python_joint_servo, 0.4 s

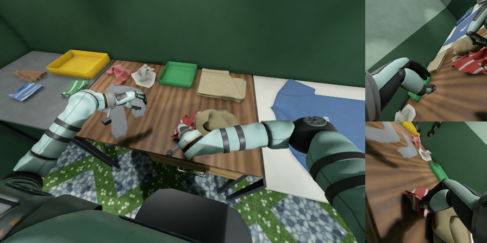R joints 77 18 -90 107 47 -89 118, 396 108 863, 13 7 -99, 88 44 15, 0, tips 10 34 104, 17 33 102, 2 40 106. L joints 4 51 7 114 99 -57 -16, 462 304 952, 35 -31 -88, -68 57 -47, 22, tips 13 -22 104, 18 -57 105, 4 -57 105. Torso joints 265. Base. Head 14 49. Camera 121 21 1382, 56 16 -81, 25 -97 -2
right.servo_j([1.350, 0.319, -1.575, 1.865, 0.818, -1.559, 2.063])
right.gripper.move(0.000)
right.move_thumb(0.010, 0.034, 0.104)
right.move_index(0.017, 0.033, 0.102)
right.move_middle(0.002, 0.040, 0.106)
left.servo_j([0.063, 0.899, 0.116, 1.992, 1.734, -0.988, -0.278])
left.gripper.move(0.022)
left.move_thumb(0.013, -0.022, 0.104)
left.move_index(0.018, -0.057, 0.105)
left.move_middle(0.004, -0.057, 0.105)
torso.move(0.265)
base.move(0.000, 0.000, 0.000)
head.move(0.250, 0.848)

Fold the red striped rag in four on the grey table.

right.servo_j([1.379, 0.295, -1.542, 1.873, 0.804, -1.613, 2.090])
right.move_thumb(0.017, 0.067, 0.085)
right.move_index(0.014, 0.017, 0.091)
right.move_middle(0.005, 0.026, 0.098)
left.servo_j([0.063, 0.897, 0.115, 1.991, 1.733, -0.988, -0.279])
left.move_thumb(0.012, -0.021, 0.104)
left.move_index(0.018, -0.056, 0.105)
head.move(0.248, 0.848)
